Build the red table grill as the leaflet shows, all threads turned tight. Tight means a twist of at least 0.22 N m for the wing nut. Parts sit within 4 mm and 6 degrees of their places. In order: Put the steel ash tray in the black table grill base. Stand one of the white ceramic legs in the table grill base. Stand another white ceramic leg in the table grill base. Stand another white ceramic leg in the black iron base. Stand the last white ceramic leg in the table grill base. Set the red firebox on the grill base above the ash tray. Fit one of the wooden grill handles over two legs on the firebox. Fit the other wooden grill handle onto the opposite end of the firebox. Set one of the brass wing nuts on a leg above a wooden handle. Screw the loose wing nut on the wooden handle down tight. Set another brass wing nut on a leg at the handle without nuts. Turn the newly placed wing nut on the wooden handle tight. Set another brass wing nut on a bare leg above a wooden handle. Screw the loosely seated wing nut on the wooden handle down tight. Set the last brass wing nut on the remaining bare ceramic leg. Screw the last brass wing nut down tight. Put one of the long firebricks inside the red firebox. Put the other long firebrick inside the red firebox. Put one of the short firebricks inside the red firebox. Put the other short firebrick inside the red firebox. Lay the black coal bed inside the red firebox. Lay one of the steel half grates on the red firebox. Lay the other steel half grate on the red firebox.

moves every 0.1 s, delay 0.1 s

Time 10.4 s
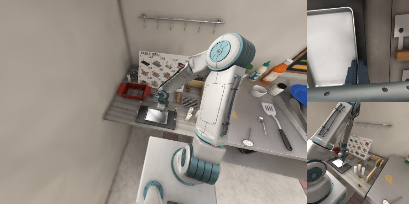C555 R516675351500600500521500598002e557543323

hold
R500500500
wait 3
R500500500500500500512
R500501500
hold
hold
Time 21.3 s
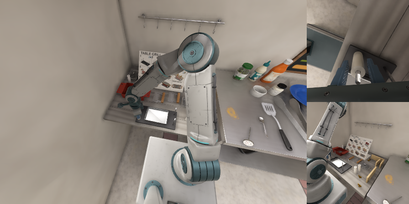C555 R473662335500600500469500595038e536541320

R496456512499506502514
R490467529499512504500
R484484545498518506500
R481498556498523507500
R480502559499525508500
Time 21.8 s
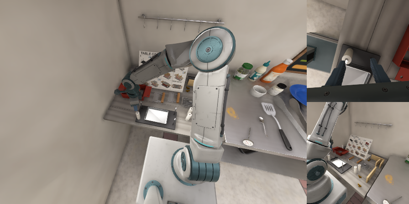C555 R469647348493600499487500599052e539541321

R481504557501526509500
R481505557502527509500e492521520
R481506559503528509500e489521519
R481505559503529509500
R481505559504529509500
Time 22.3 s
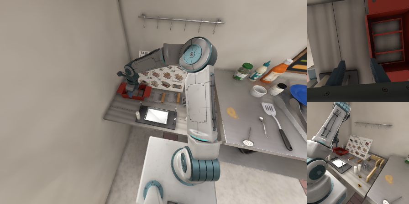C555 R459649377480598507533500595052e534551331

R481505559505529508500
R482506560506528507500
R482505560507528507500
R483505559507527506500
R483505559508526506500
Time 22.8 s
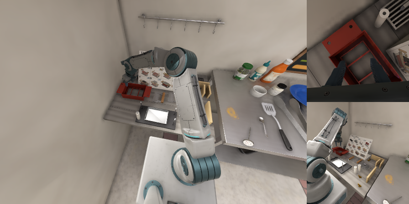C555 R450652406475593526573500568052e521562336

R484506559508525505500
R485505556507523504500
R487504546505517502500
R490503533504512501500
R495501517
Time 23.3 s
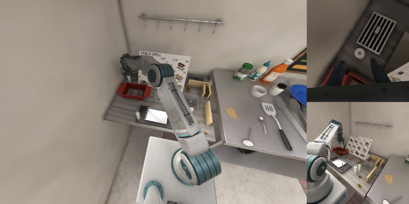C555 R442654432482589543593500538052e505583340

hold
R501499501
R501500500501500500500
hold
hold
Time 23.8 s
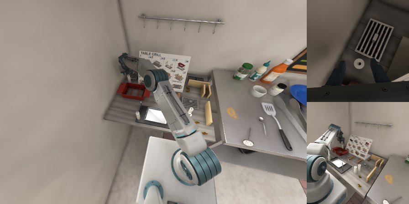C555 R442654435484588545594500534052e503584340

hold
R500509503
R501518505
R501526504
R500525502
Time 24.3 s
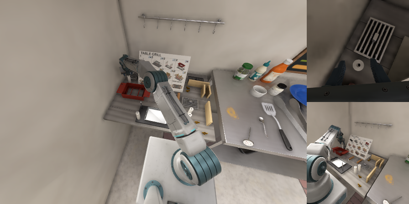C555 R442660436484588545594500534052e503589341

R500522500
R500516500
R500509500
hold
R500500500
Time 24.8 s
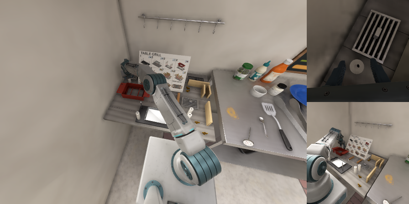C555 R441667437484587546594500534052e502593342

hold
R501499500500501500460
R500499500500501500460
R500499500500500500460
R500500500500499500490
R500500500500500500490
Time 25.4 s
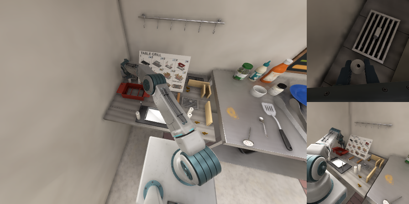C555 R442667437484588546594500534025e502593342

R500500500500500500490
hold
hold
hold
hold
R501486499500503501500
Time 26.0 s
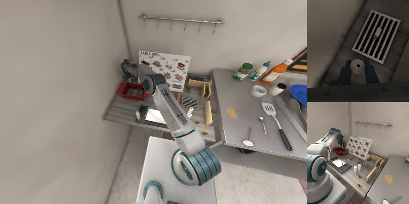C555 R441667437484588546594500534025e502593342

R502471496500506501500
R506456486500512500500e503460488
R512454473499518499500
R518458461500523499500
R523467452500525500500
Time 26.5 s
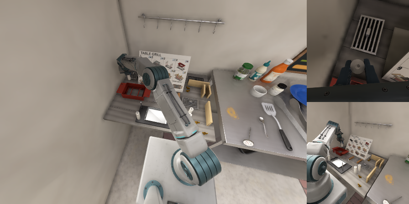C555 R446649428494587548599500511025e502572334

R526478446499526500500
R528484444499527500500
R528489442499528499500
R527491441499528499500
R527492441499528499500
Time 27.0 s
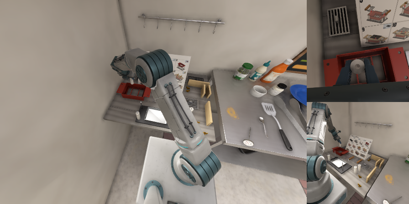C555 R459640400516587546594501466025e500549314

R527493441499528499500
R527493440499527499500
R526493439499526499500
R526493440499525500500
R525493442499523500500
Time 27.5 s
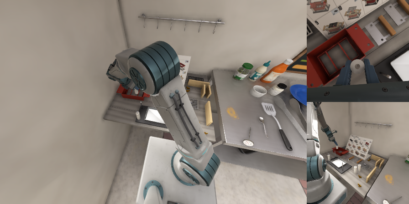C555 R472637371534587534570501429025e502537297

R521494452499518500500
R515496465500513499500
R507499482
R502500493
hold
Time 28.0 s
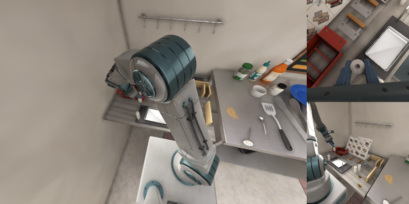C555 R479635356541587527555500417025e505532290

hold
R501503501499500500500
R502507501499500499500
R502509501
R500508500
hold
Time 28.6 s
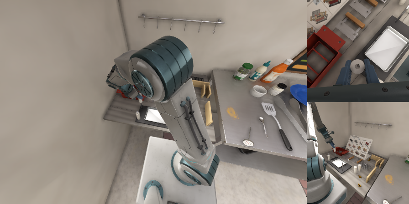C555 R479638357541587526555499417025e504533291

R500502500
hold
hold
hold
R501511499
R501524499
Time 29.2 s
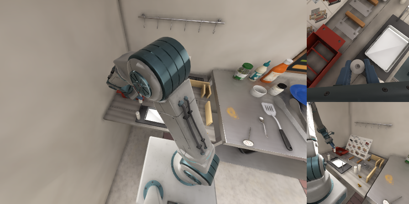C555 R479639357541587526555499417025e503534292

R500535500e487513514
R500540500
R500539500
R500536500
R500527499
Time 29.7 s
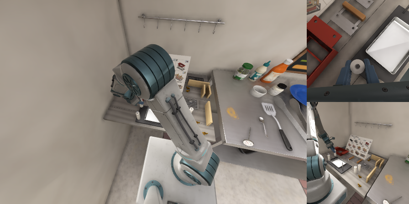C555 R479657357542587526555499417025e495542298

R500518500
R500508500
hold
hold
hold
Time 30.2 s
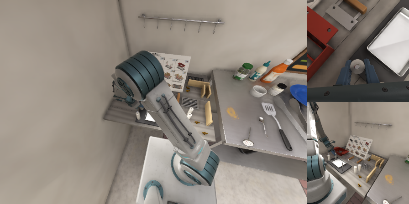C555 R479663357541587526555499417025e493544299

R500499500500500500513
hold
hold
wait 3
R500488500
R501474500
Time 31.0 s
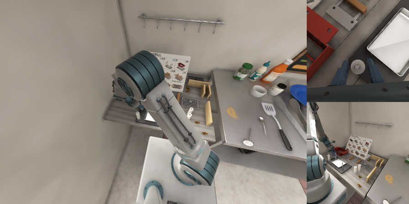C555 R479662357541587526555499417038e493543299

R504459499500500501500
R512455498499499502514
R528464497498498503500
R545479496497497505500
R555492494496496506500
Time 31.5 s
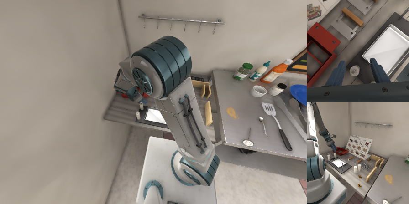C555 R489645356537589525557500418052e508531292

R556496494495496507500
R556498493495495507500
R556499494495495507500
R556500493494495507500
R556500494494495507500
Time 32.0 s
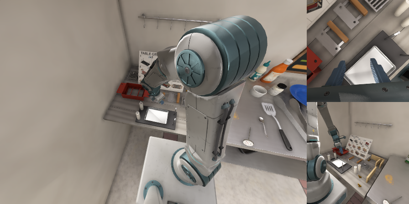C555 R517644353523595519564500423052e528523287

R556500494494495507500
R557500493494495506500
R556501493494495506500
R556502494494495506500
R556504493494495506500
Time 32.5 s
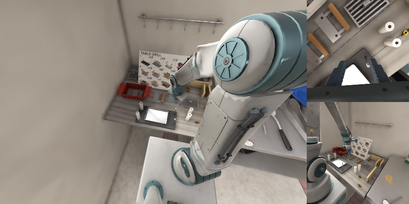C555 R545644349511599511570500429052e541521284

R556507493494495506500
R553514494494495505500
R548520495494495505500
R534523496495496503500
R519522497497497502500
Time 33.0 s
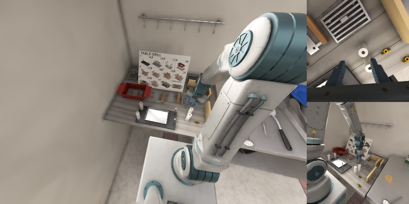C555 R569652346501600501575500434052e551525293

R506514498
hold
hold
hold
hold
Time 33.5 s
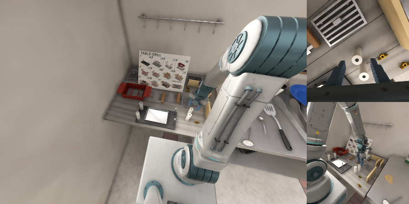C555 R571655346500600500576500435052e553526297

R499509500
R498519500
R498526500
R499526500
R500522499
R500516499
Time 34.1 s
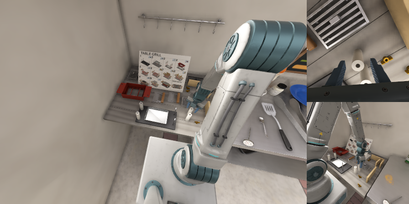C555 R570665346500600500576500436052e555531306

R501508500
hold
R500500500
hold
R500500500500500500460
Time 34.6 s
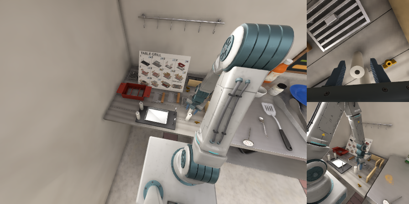C555 R570668346500600500576500436052e555532307

R500500500500500500460
R500500500500500500460
R500500500500500500475
hold
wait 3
R499489501
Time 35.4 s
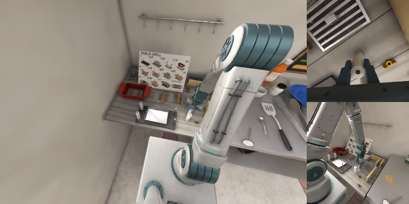C555 R570668346500600500576500436025e555532308

R496478503
R487466509500501500500
R477462514
R468461518
R464463516
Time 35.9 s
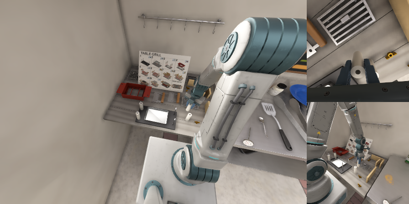C555 R562653351501600500576499435025e549526297

R462464506500501501500
R463464494
R465466482
R469472475500501500500
R477486477
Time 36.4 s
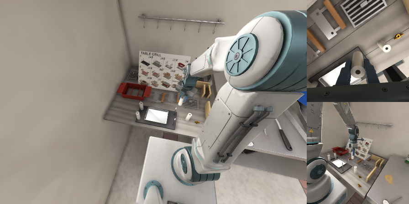C555 R545636347500600500575500434025e543520280

R485499484
R493505492
hold
hold
hold
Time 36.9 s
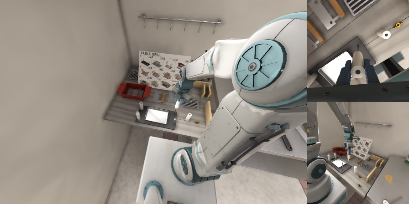C555 R541636343500600500574500433025e543519277

hold
R500504500
R500509499
R500511499500500499500
R500509499
R500505500
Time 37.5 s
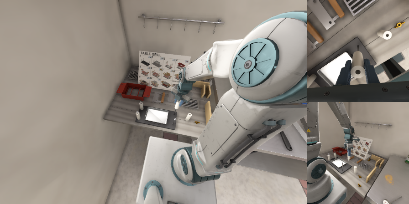C555 R541639342501600500574499433025e543520279

R500502500
hold
hold
R500512500
R500524500
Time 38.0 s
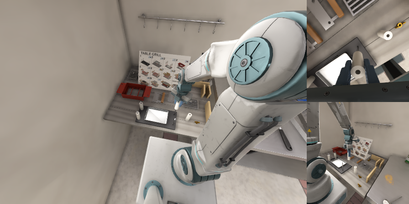C555 R541641343501600500574499433025e542520281

R500535500
R500537501
R500539500
R501537501
R501528500
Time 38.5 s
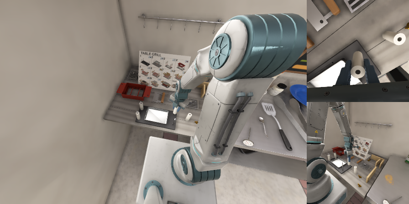C555 R541660343501600500575499433025e541526297

R500517500
R500507500
hold
hold
R500500500500500500512
hold
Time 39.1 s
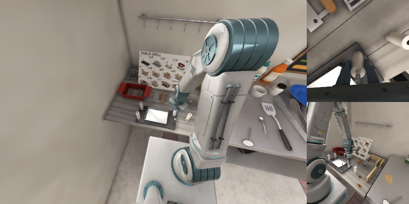C555 R541664343501600500574499433025e540528302

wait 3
R500500500
hold
hold
R500488500
R501474500
R503458499499497501500
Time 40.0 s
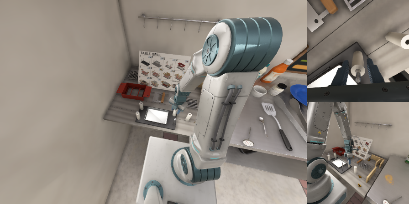C555 R541660343501600500575499433037e541526297

R508454497497493502515
R524467492494485505500
R541488485490476507500
R551506482487470507500
R548514483487470506500
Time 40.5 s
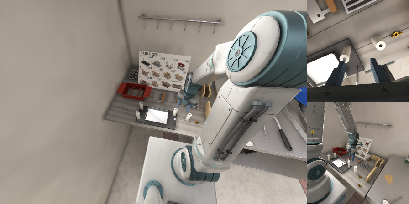C555 R555648338495599487591499458052e548523289

R535518487490477504500
R522518491493484502500
R510512496496492501500
hold
hold
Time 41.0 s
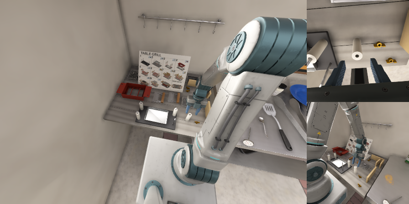C555 R565655334495596474598501482052e553527299

hold
R499509500
R499519500500500499500
R499526500
R500526500
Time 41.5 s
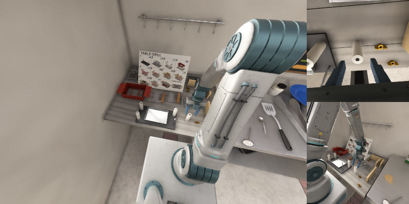C555 R565661334496597474598500482052e554530304

R500522500
R500516500
R500508500
hold
hold
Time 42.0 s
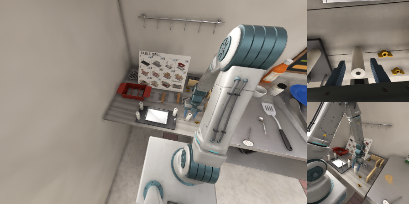C555 R565668334496597474598500482052e555533310

R500500500500500500460
R500500500500500500460
R500500500500500500460
R500500500500500500477
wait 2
R498489500500497500500
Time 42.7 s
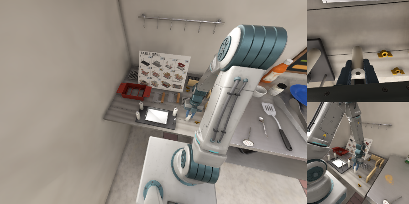C555 R565668334496597474598499482024e555533310

R495477498500493500500
R485465494500484500500
R475460489500476500500
R469459488500470500500
R467461487500468500500
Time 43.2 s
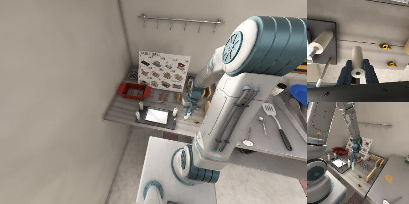C555 R556652330504597475599499512024e549524293

R467463487500469500500
R468465487500471500500
R473472489499478500500
R481480492499485500500
R490490497
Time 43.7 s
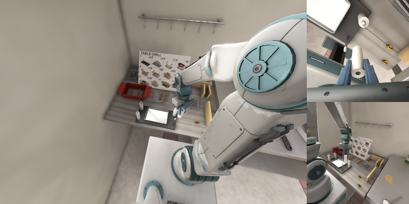C555 R542636325515597478585499553024e543519275

R496496499500498501500
hold
hold
hold
R493501494
R486503489
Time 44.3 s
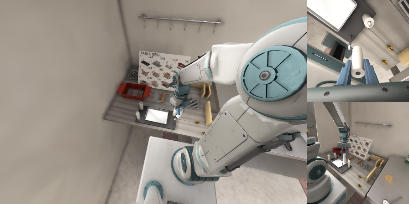C555 R541635324514597479584500554024e543519273

R487506490
R493508495
R498509499
R500508500
R500506499
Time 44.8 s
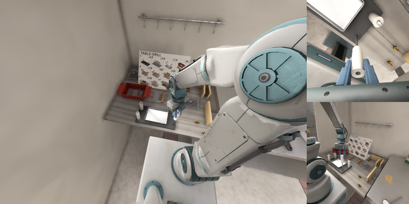C555 R537639321514597479584500554024e542519274

hold
R500500500
hold
hold
R500512500
R500524500
